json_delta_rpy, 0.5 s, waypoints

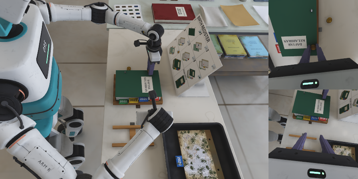R 509 -179 924, 7 50 -87, 99 -14 0, 60. L 593 125 870, 1 -1 -100, 4 100 -1, 25. Base. Camera 346 -534 1656, 14 56 -81, 98 -18 5

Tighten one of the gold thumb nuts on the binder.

{"right": {"position": {"x": 0.2, "y": 0.1, "z": 0.1}}, "left": {"position": {"x": 0.7, "y": 0.6, "z": -1.0}, "rotation": {"roll": 0.2, "pitch": -0.1, "yaw": -16.0}, "grip": 0.31}}
